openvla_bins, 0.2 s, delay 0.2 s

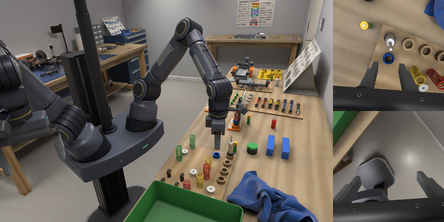R -321 125 542, 8 89 46, -91 25 -32, 110. L 197 124 858, 7 89 46, -20 46 -86, 39. Base. Camera 589, -7 -89 -45

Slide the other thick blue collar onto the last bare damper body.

128 128 128 128 128 128 255 129 143 136 128 128 128 91 128 128 128
